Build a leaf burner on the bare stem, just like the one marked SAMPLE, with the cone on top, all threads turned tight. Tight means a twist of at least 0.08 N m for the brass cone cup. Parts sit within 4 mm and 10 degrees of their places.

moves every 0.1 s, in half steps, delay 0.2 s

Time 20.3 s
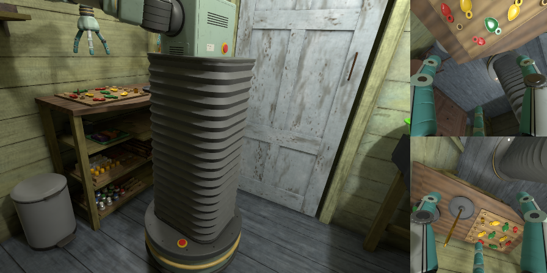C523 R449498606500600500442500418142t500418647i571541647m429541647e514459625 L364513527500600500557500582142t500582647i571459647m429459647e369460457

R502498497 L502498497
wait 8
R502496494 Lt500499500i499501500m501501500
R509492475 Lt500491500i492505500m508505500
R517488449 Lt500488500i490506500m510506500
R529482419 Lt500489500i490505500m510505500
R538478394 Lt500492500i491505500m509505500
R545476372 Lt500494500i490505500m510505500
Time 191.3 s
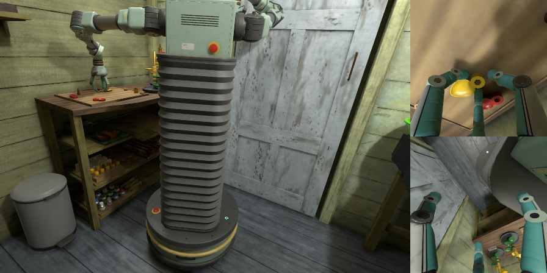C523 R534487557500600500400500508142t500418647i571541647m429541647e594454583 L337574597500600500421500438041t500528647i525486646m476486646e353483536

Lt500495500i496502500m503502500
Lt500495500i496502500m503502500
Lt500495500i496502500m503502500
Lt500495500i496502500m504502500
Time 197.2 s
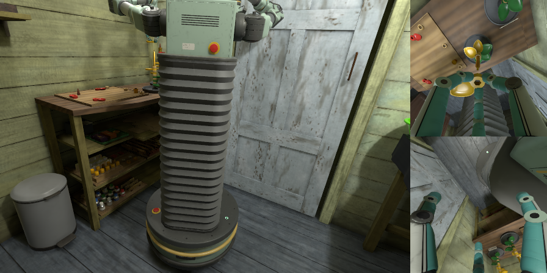C523 R534487557500600500400500508142t500418647i571541647m429541647e593454584 L415495638500600499552500586020t500516646i516490646m483490646e381453579

L503512499500502500500
L499526497500504500500
L499540494
L501548496
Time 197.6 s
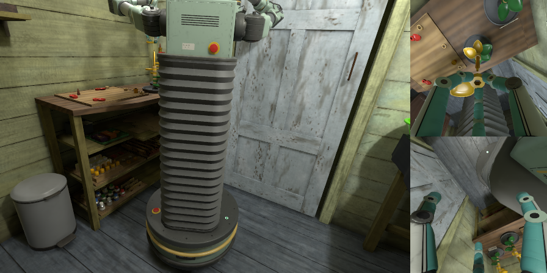C523 R534487557500600500400500508142t500418647i571541647m429541647e593454584 L415497639500600499552500585020t500516646i516490646m483490646e381454579

L502552497
L501552498
L502552497
L502552497
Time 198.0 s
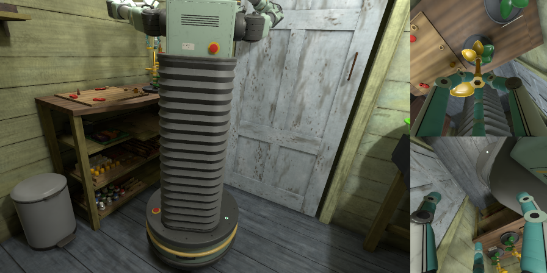C523 R534487557500600500400500508142t500418647i571541647m429541647e593454584 L415506639500600499553500585020t500516646i516490646m483490646e379459579

L502552497501500498500
L501550498
L501546498
L501538498500500500500
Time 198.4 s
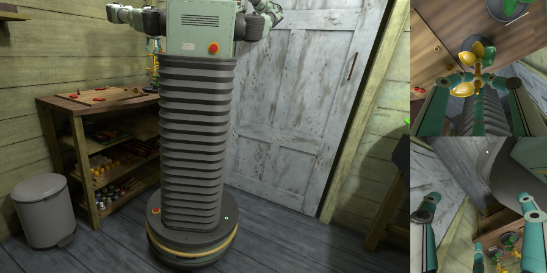C523 R534487557500600500400500508142t500418647i571541647m429541647e593454584 L415515639500600499553500585020t500515646i516490646m483490646e378465579

L501528498
L501518498t500493497i490505495m511506494
L501512498
L501510498
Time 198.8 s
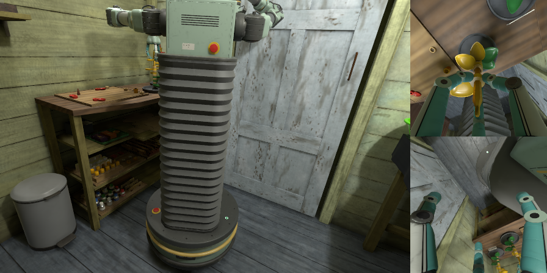C523 R534487557500600500400500508142t500418647i571541647m429541647e593454584 L415524639501600499553500585020t500515646i516490646m483490646e377470579

L502510497
L502508497
L501508498
L501508498
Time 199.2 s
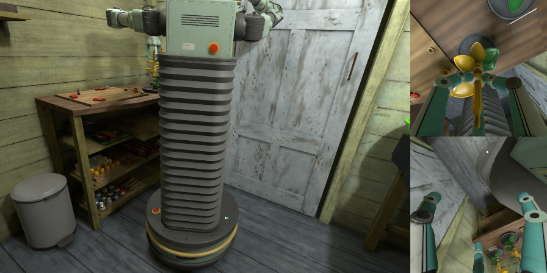C523 R534487557500600500400500508142t500418647i571541647m429541647e593454584 L415526639501600499553500585020t500515646i516490646m483491646e377471579

hold
hold
hold
Lt500495498i492505496m509504496
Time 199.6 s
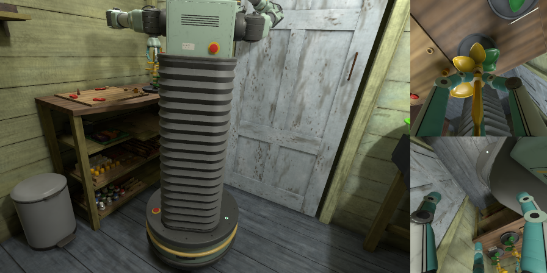C523 R534487557500600500400500508142t500418647i571541647m429541647e593454584 L415528639501600499553500585020t500515646i516490646m482490646e377472579

Lt500498499i497502499m503501499
Lt500501500i501500500m499500500
Lt500502500i502499500m498499500
Lt500503500i503498500m497499500
Lt500504500i504498500m497498500
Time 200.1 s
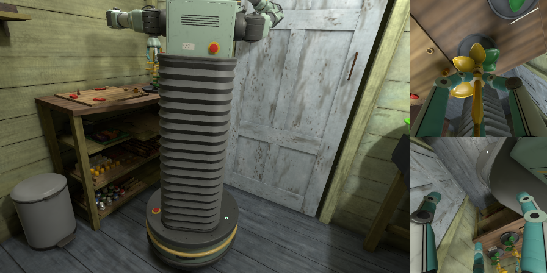C523 R534487557500600500400500508142t500418647i571541647m429541647e593454584 L415528639501600499553500585022t500516646i517490646m481490646e377472579

L502498497t500507500i504498500m495497500
Lt500506500m497497500
Lt500505500m500499500
hold
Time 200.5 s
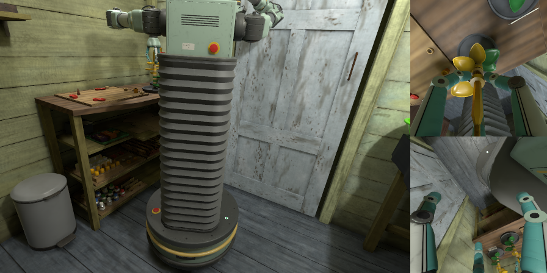C523 R534487557500600500400500508142t500418647i571541647m429541647e593454584 L415528639501600499553500585031t500521646i520487646m478488646e377472579

L502492497i501500500
L502470497
L502444497
L501420498
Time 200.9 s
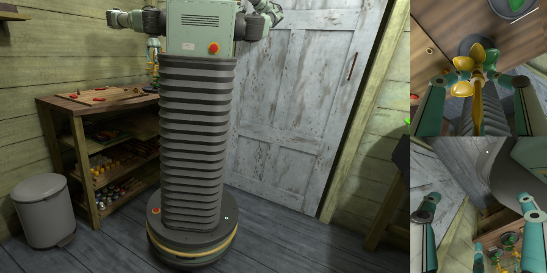C523 R534487557500600500400500508142t500418647i571541647m429541647e593454584 L415528639501600499553500585036t500526646i522487646m477487646e376472579

L502406497
L499400494
L493402493
L469416485
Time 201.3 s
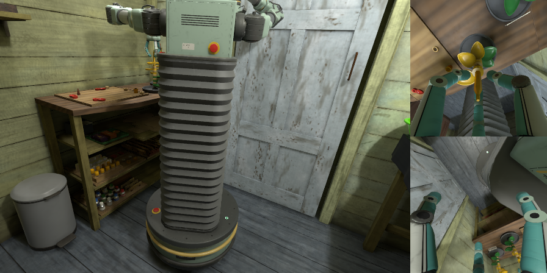C523 R534487557500600500400500508142t500418647i571541647m429541647e593454584 L415516639501600500553500585036t500526646i522487646m478487646e377465579

L441434473499504502500
L406460458499512502500
L385488449500522500500
L380528446500534500500
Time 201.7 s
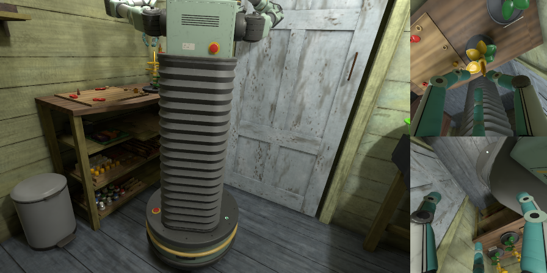C523 R535487558500600500400500508142t500418647i571541647m429541647e593454584 L410500636501600499554500584036t500526646i523487646m478487646e376457576

L389564451500544500500
L409596460501548503500
L430616468501548503500
L449628476502550501500
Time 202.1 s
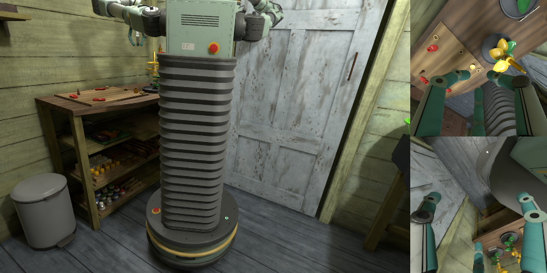C523 R534487557500600500400500508142t500418647i571541647m429541647e593454584 L388503628501600499569500573036t500526646i523487646m478487646e366459562

L460634481502550501500
L466638483502548501500
L468638484502546501500
L469628485500540500500
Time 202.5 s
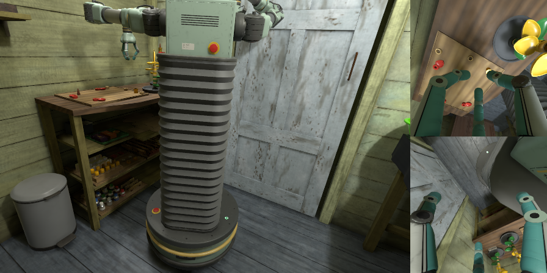C523 R534487557500600500400500508142t500418647i571541647m429541647e593454583 L376527623500600500588500547036t500526646i523487646m478487646e360470555

L473614487502530501500
L479594489503520499500
L483574489503510499500
L490542493
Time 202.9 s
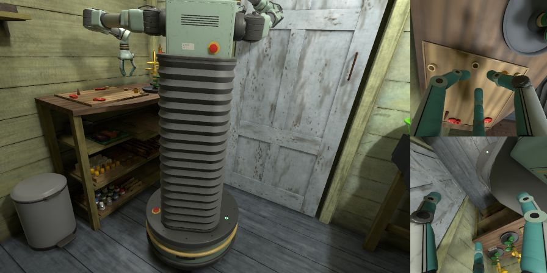C523 R534487557500600500400500508142t500418647i571541647m429541647e593454583 L370552621500600499597501523036t500526646i523487646m478487646e358478553

L498516496
hold
hold
hold
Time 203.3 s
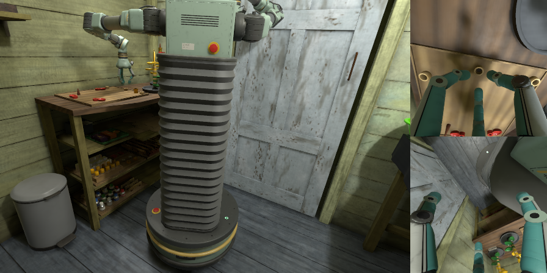C523 R534487557500600500400500508142t500418647i571541647m429541647e593454583 L368562620500600500598500518036t500526646i523487646m478487646e359481553

L501512498
L502528497
L502540497
L502542497
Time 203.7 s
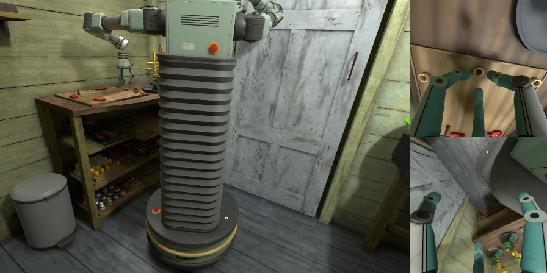C523 R534487557500600500400500508142t500418647i571541647m429541647e593454583 L368564620500600500598500518036t500526646i523487646m478487646e359481553

L502536497e508508517
L504528498
L503514499
hold
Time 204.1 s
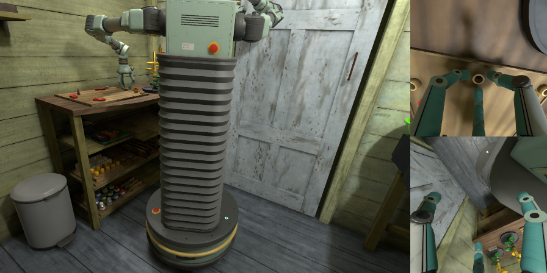C523 R534487557500600500400500508142t500418647i571541647m429541647e593454583 L368571620500600500598500518036t500526646i523487646m478487646e360484555

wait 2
Lt500497500i497502500m503501500
Lt500496500i496502500m503502500
Li496502500
Lt500496500i496502500m503502500
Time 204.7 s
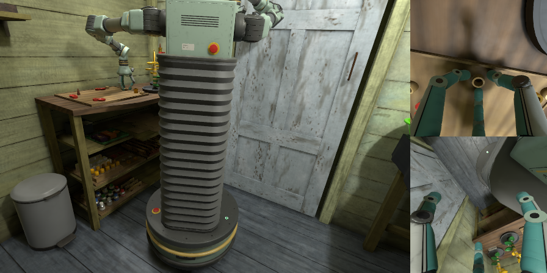C523 R534487557500600500400500508142t500418647i571541647m429541647e593454583 L368573620500600500598500518035t500525646i522487646m478487646e360484556

Lt500496500i496502500m503502500
Li496502500m503502500
Lt500496500i496503500m503502500
Lt500499500i498502499
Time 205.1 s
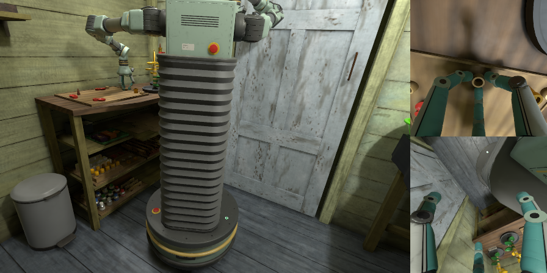C523 R534487557500600500400500508142t500418647i571541647m429541647e593454583 L368573620500600500598500518026t500521646i518489646m481489646e360484556

Lt500496498i494504496m506503497
Lt500493496i490506494m510506495
Lt500492496i489506494
hold
Li490506495
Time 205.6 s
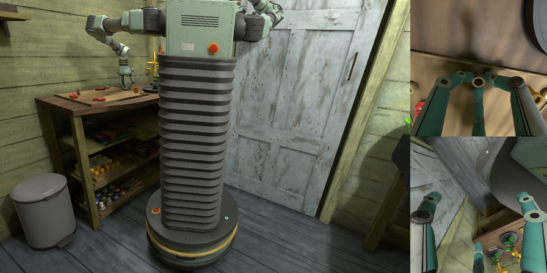C523 R534487557500600500400500508142t500418647i571541647m429541647e593454583 L368573620500600500598500518022t500519646i516491646m483491646e360484556

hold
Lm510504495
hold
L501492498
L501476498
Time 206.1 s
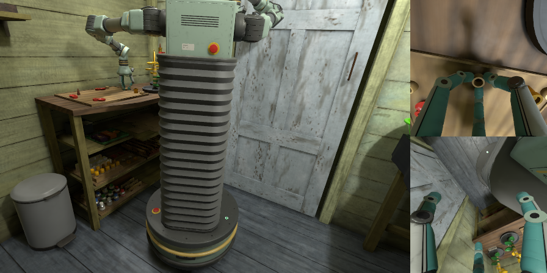C523 R534487557500600500400500508142t500418647i571541647m429541647e593454583 L368573620500600500598500518021t500518646i516491646m483491646e360484556

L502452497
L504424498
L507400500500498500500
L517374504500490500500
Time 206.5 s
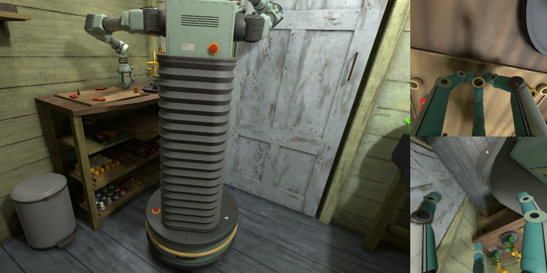C523 R534487558500600500400500508142t500418647i571541647m429541647e593454583 L368568620500600500598500518021t500518646i516491646m484491646e359483555

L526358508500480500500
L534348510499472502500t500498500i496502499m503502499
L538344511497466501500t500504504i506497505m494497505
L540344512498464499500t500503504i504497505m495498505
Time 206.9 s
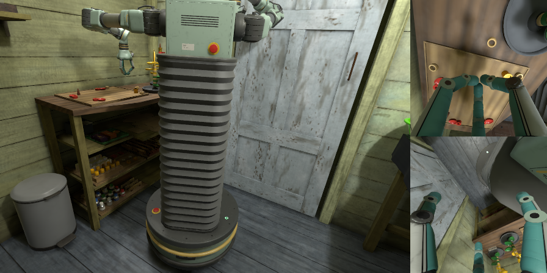C523 R534487557500600500400500508142t500418647i571541647m429541647e593454583 L371545621500600501597500526003t500512643i507496642m492495641e358477552

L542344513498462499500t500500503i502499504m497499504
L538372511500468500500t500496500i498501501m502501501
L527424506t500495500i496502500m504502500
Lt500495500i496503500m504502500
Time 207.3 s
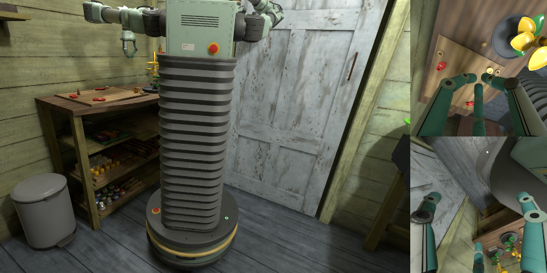C523 R534487557500600500400500508142t500418647i571541647m429541647e593454583 L378517624500600501588500548011t500514647i511494647m488493646e360468555

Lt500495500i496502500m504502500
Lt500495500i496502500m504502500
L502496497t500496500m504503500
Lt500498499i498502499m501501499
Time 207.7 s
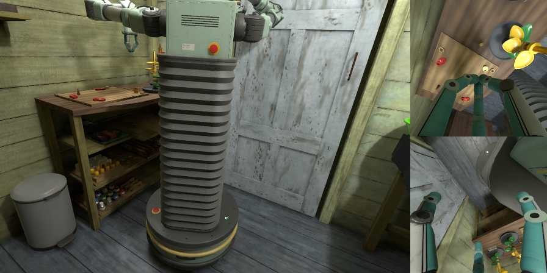C523 R534487557500600500400500508142t500418647i571541647m429541647e593454583 L380511624500600501585500552001t500508647i507496647m492495647e361464557

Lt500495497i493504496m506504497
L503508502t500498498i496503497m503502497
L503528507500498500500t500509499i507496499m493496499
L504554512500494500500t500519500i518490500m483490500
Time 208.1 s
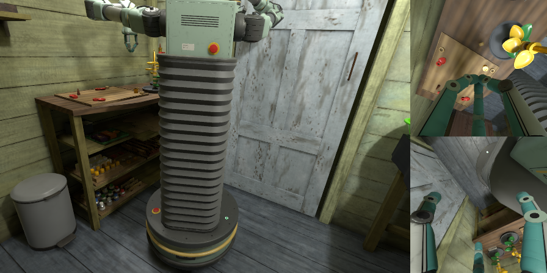C523 R534487557500600500400500508142t500418647i571541647m429541647e593454583 L380511624500600501585500552000t500507647i506496647m493496647e361464557

L503572517500488500500t500522500i520489500m481489501
L505592522500482500500m486492501
L506606528500476500500
L506618530500472500500
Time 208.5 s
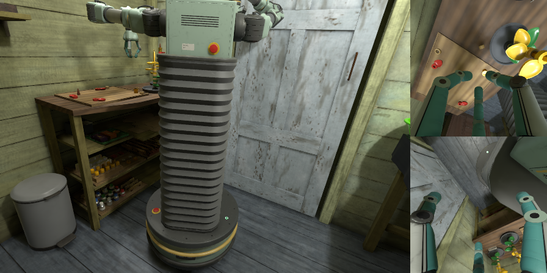C523 R534487557500600500400500508142t500418647i571541647m429541647e593454583 L381520627500600500584500555029t500523647i519489647m480489647e362468559

L506624530502472501500
L507620529503474499500
L507608526503476499500
L506590523503482499500
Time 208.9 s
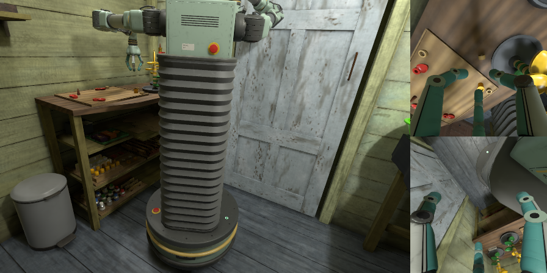C523 R534487557500600500400500508142t500418647i571541647m429541647e593454583 L382542633500600499573501568045t500531647i527485647m474485647e365476564

L505574518502488501500
L502550511
L502524504
hold
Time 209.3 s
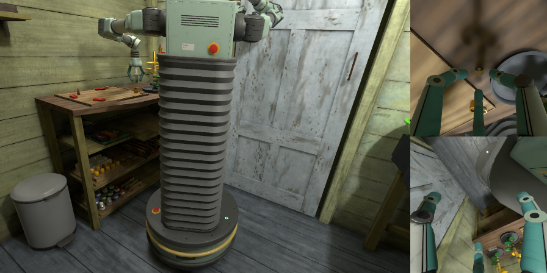C523 R534487557500600500400500508142t500418647i571541647m429541647e593454583 L382562638500600500564500577045t500531647i527485647m474485647e368485570

hold
hold
hold
L503498499500498500500
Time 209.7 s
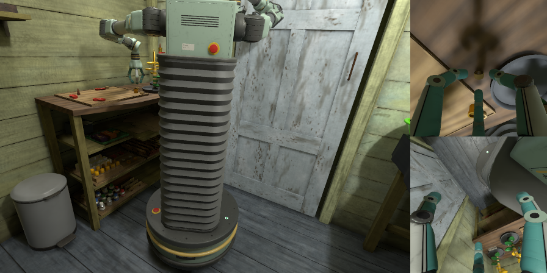C523 R534487557500600500400500508142t500418647i571541647m429541647e593454583 L382564638500600500564500577045t500531647i527485647m474485647e369486571

L502514501500490500500
L502532501500482500500
L501542498
L501538498500492500500
L499522502
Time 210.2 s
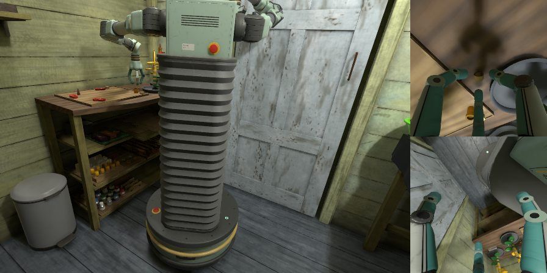C523 R534487557500600500400500508142t500418647i571541647m429541647e593454583 L382567639500600500560500580045t500531647i527485647m474485647e370488571

L496508507
L495498511
L497496512
L498496511
